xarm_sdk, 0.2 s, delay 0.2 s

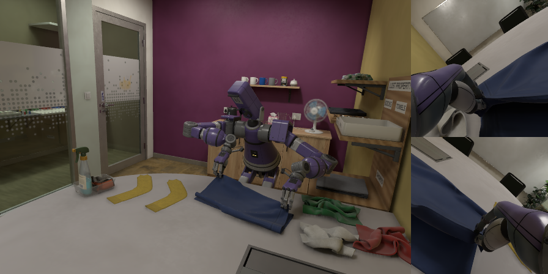R 481 -42 80, 15 -1 -99, 99 -4 15, 0, tips 15 47 122, 24 58 126, 3 57 125, -13 51 122. L 596 355 62, 38 -2 -93, -93 4 -38, 0, tips 15 -40 125, 22 -52 126, 6 -50 126, -13 -47 122. Base. Camera 1703 565 617, -84 -49 -22, -51 86 4
right.set_servo_cartesian([480.8, -42.2, 80.2, 171.2, 0.1, 87.4])
right.set_gripper_position(0)
right.move_thumb(15.1, 46.6, 121.7)
right.move_index(23.9, 58.1, 126.0)
right.move_middle(2.8, 56.6, 125.2)
right.move_ring(-12.7, 51.0, 121.6)
left.set_servo_cartesian([596.2, 354.6, 62.1, -157.9, -0.3, -92.8])
left.set_gripper_position(0)
left.move_thumb(15.1, -40.4, 124.8)
left.move_index(21.6, -52.0, 126.1)
left.move_middle(5.8, -50.0, 126.0)
left.move_ring(-12.7, -47.3, 122.0)
base.move(0.0, 0.0, 0.0)

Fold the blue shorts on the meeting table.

right.set_servo_cartesian([450.1, -41.8, 38.2, 172.1, 0.4, 87.4])
right.set_gripper_position(3)
right.move_thumb(20.3, 77.2, 102.9)
right.move_index(19.6, 34.5, 114.7)
right.move_middle(4.9, 45.0, 119.2)
left.set_servo_cartesian([578.4, 355.3, 40.8, -157.9, -0.3, -92.9])
left.move_thumb(20.6, -81.0, 100.5)
left.move_index(18.5, -26.3, 112.8)
left.move_middle(4.8, -36.6, 118.3)
left.move_ring(-12.7, -47.2, 122.0)
base.move(0.1, 0.1, 0.0)
